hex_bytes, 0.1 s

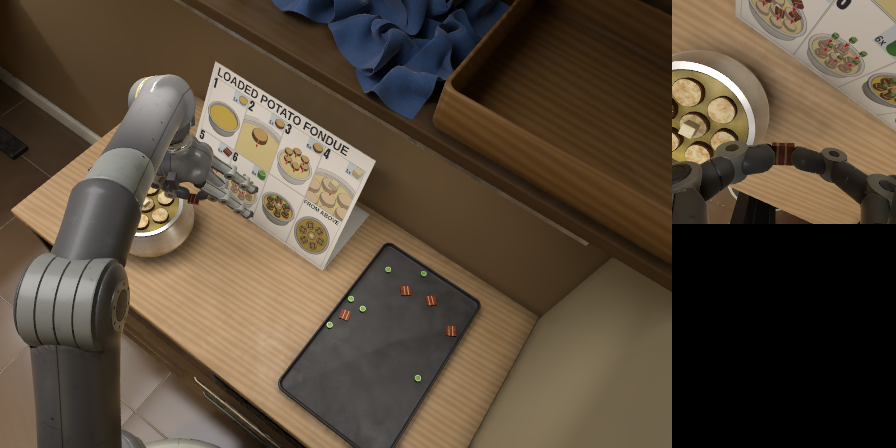R -217 967 607, 4 100 -1, 99 -5 -9, 15, tips 0 -21 158, 30 116 164, 0 17 160, -30 116 164. Base. Camera 1923, 7 87 50, 100 -8 0

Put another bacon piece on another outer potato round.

87E6C0811800800800EBE800800800800800800800800800800800800800800800
